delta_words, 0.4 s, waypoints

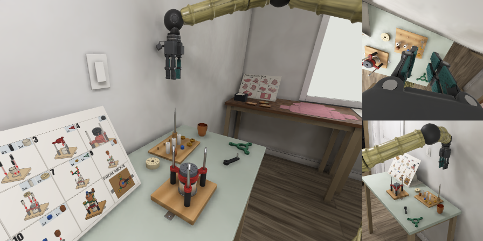R -36 76 830, 1 100 -1, 49 0 87, 34. Base. Camera 423, 1 35 94, 100 -3 0

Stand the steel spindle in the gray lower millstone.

R down 154 tipaway 0 B500500500
